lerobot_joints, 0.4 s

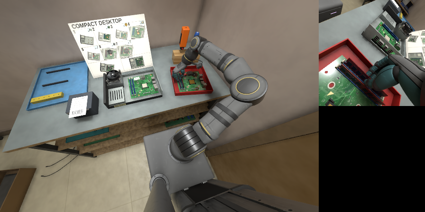R joints -101 -51 -98 91 -27 77 -77, 444 -117 37, -4 -20 -98, 17 96 -21, 7, tips 12 30 104, 18 49 106, 3 49 105. Torso joints 378. Base. Camera 4 140 534, 48 -14 -86, -28 -96 0
{"j1.pos": -101.5, "j2.pos": -51.3, "j3.pos": -98.2, "j4.pos": 91.2, "j5.pos": -26.5, "j6.pos": 76.5, "j7.pos": -77.0, "grip.pos": 8, "thumb_x.pos": 12.3, "thumb_y.pos": 30.0, "thumb_z.pos": 104.3, "index_x.pos": 18.0, "index_y.pos": 49.2, "index_z.pos": 105.6, "middle_x.pos": 3.4, "middle_y.pos": 49.0, "middle_z.pos": 105.0, "t1.pos": 378.4, "forward.pos": 0.0, "left.pos": 0.0, "turn_left.pos": 0.0}

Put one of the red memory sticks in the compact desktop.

{"j1.pos": -101.3, "j2.pos": -51.4, "j3.pos": -98.3, "j4.pos": 91.5, "j5.pos": -26.7, "j6.pos": 76.2, "j7.pos": -77.1, "grip.pos": 8, "thumb_x.pos": 12.4, "thumb_y.pos": 30.3, "thumb_z.pos": 104.3, "index_x.pos": 18.0, "index_y.pos": 48.8, "index_z.pos": 105.7, "middle_x.pos": 3.4, "middle_y.pos": 49.1, "middle_z.pos": 105.0, "t1.pos": 378.4, "forward.pos": 0.0, "left.pos": 0.0, "turn_left.pos": 0.0}
